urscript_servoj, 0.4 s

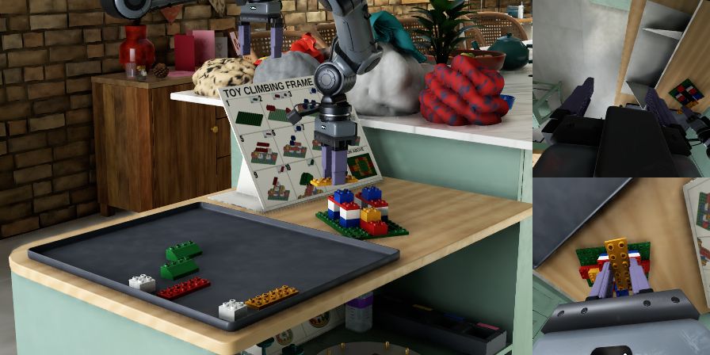R joints 18 41 -54 82 -56 -42 124, 348 -273 104, 0 0 -100, 41 91 0, 31. L joints 23 -6 -14 82 1 -106 13, 546 118 326, 0 0 -100, 0 -100 0, 94. Torso joints 682. Base. Camera -1076 -1389 540, 72 66 -24, 68 -74 0
servoj([0.3184, 0.7077, -0.9494, 1.4267, -0.9731, -0.7363, 2.1717]) # right
rq_move(171) # right
servoj([0.4048, -0.0962, -0.2358, 1.4264, 0.0197, -1.8416, 0.2355]) # left
rq_move(0) # left
set_torso([0.682])
set_base([0.000, 0.000, 0.0000])

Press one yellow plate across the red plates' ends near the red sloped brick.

servoj([0.4241, 0.5913, -0.9162, 1.1854, -0.9868, -0.7009, 2.1289]) # right
rq_move(199) # right
servoj([0.4046, -0.0969, -0.2350, 1.4265, 0.0196, -1.8421, 0.2349]) # left
set_base([0.000, 0.000, -0.0001])
